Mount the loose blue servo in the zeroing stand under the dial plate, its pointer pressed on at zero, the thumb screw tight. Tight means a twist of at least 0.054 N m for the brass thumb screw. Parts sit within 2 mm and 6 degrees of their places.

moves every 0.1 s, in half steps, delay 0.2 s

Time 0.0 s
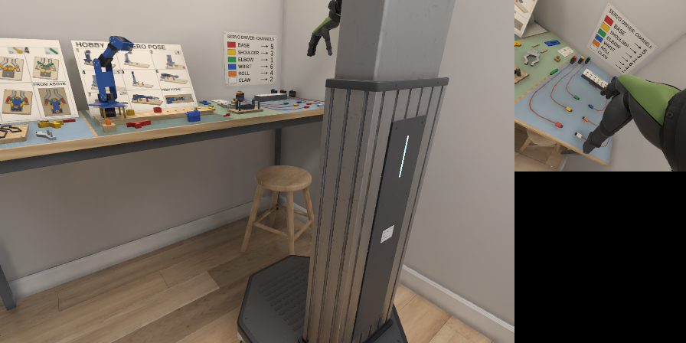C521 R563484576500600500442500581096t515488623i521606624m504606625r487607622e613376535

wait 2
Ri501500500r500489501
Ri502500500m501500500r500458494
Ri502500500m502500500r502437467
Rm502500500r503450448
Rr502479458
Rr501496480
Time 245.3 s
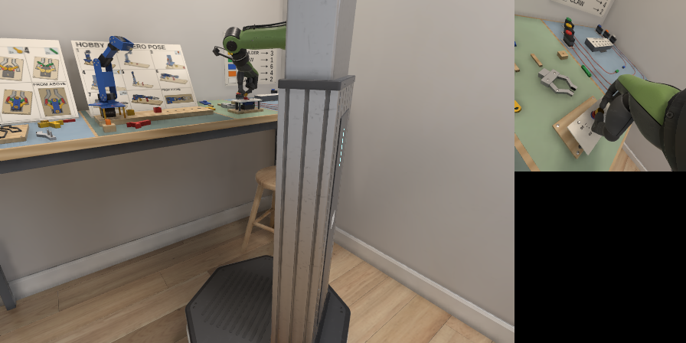C521 R485525544498600499561502579004t519533606i518559608m506544563r490543556e544466505

hold
hold
Rt499502499
Rt499500500i500497499m500500501r500500501
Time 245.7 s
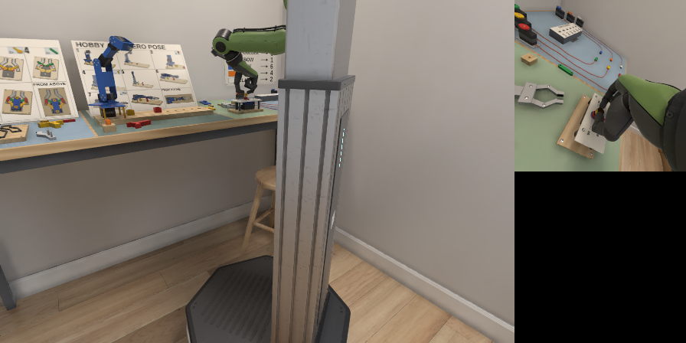C521 R485525543498600503582500557004t519533606i518559608m506545563r490543556e535472504

Rm500500502r500499502
Ri500499500m500500501r500500501
Rt501500500i501500500m500500499r500500499
Rt500499500i500502500
Rt500497501i499503500
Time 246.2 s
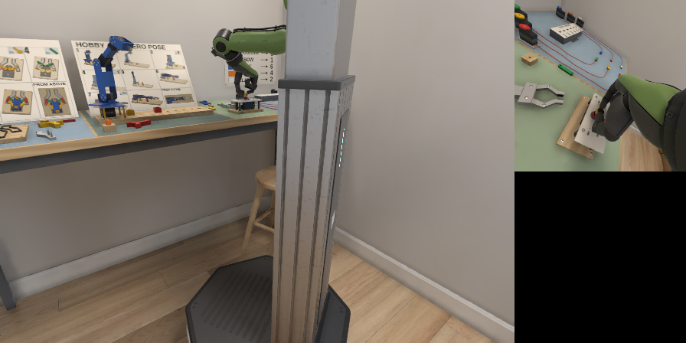C521 R485525543498600503582500557004t518533606i518559608m506545564r490543557e535472504

Rt500496501i499504500
Rt500498500i500503500m500500501r500500501
Rm500499505r500499505
Rt499500500i500501500m500498507
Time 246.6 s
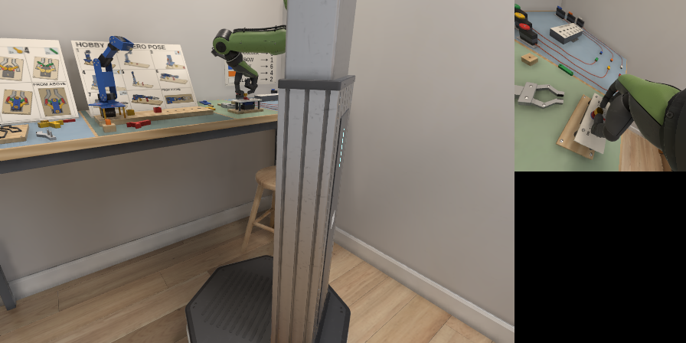C521 R485525544498600503582500557009t518530607i518563608m506545563r490543556e535472504

R502500502496476499500m500499507r500499505
R502500504492434499500m500500506r500499505
R503500506490400499500m500501504r500499505
R500498504496388499500
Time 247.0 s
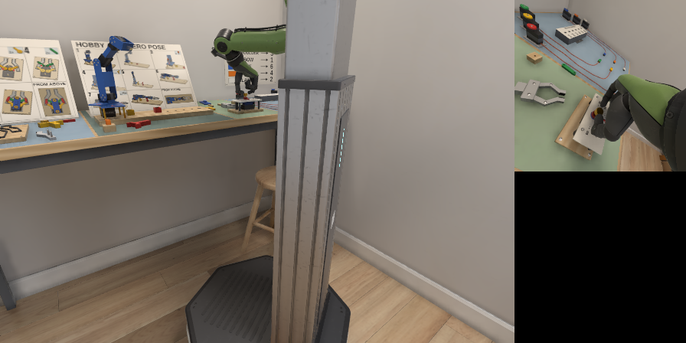C521 R485525544499600501575500566009t518529607i518564608m506543570r490541562e536471504

R498498502500386500500m500500501
R496500500502386502500m500500501
R496502500502384500500
R496500499500384500500
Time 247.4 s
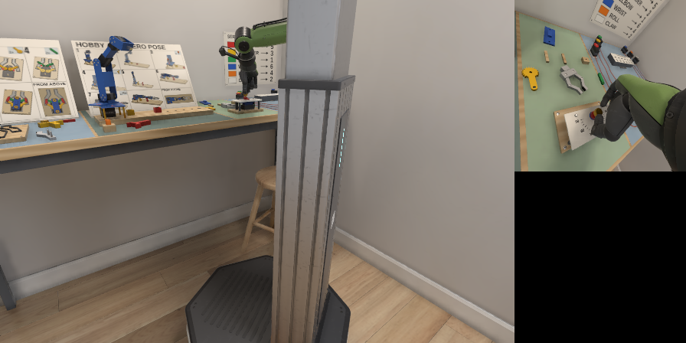C521 R486525545501600498507502600010t518529607i518564608m506543574r490541566e553458509

R496500499498386498500
R496500500496386499500
R494502501498386500500
R496500499503386506500
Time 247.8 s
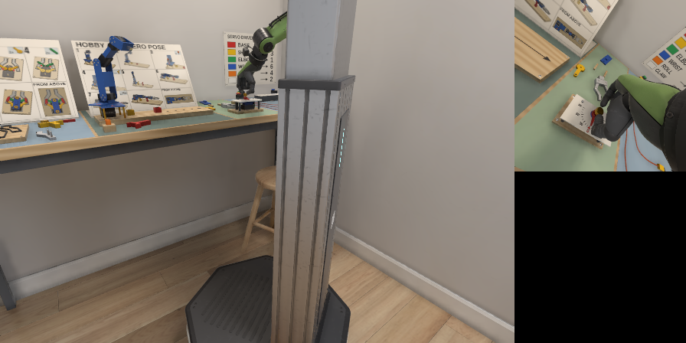C521 R485525545503600499433503574010t518529607i518564608m506544574r490541566e560434524

R500498498505410509500
R502496500503454508500
hold
hold
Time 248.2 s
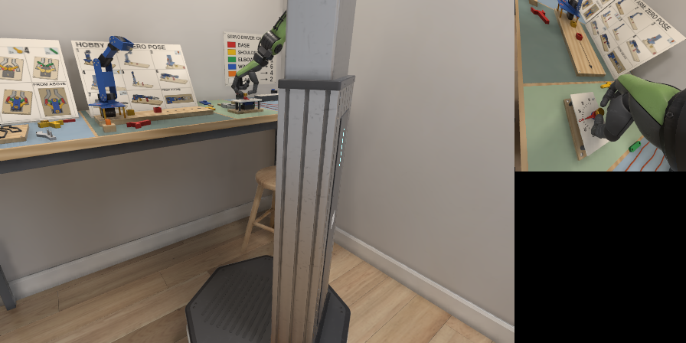C521 R484526545499600503401499513010t518529607i518564608m506544574r490541566e553420535

R500500500500500500500
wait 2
Rt500505500i500495500
hold
Ri501494500
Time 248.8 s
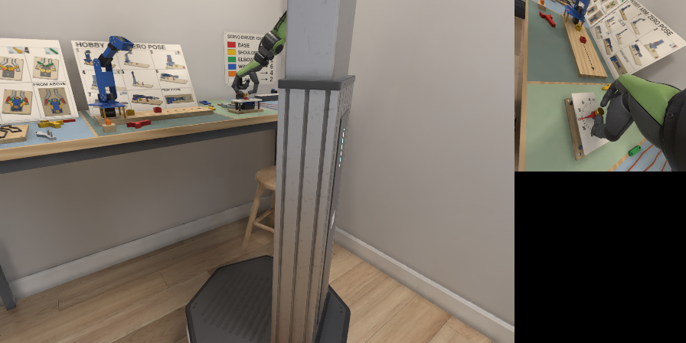C521 R484525545499600503401498511010t518529607i518564608m506544574r490541566e553420535

Rt500502500i501494500
Rt500499499i500498499
Rt500502498i500496497m500500498r500500498
Rt501505497i501495496m500500497r500500497
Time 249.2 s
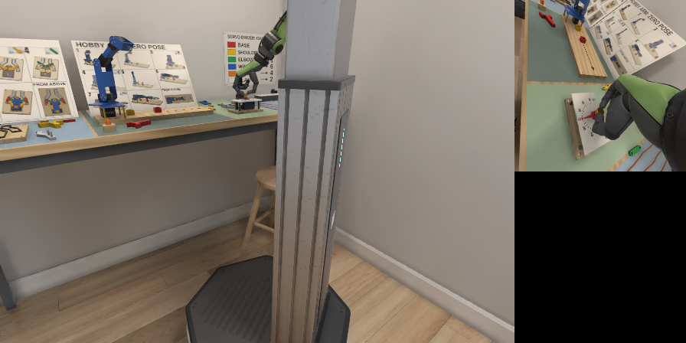C521 R484525545499600502401498511004t517533607i518559609m506544574r490541566e553420535

Rt500502498i500498498m500500497
R500502500498524496500t500502498m500500497r500500497
R500502500495568491500t500504498i501495498m500500497r500500497
R502498500495600493500t500505498i501494498m500500497
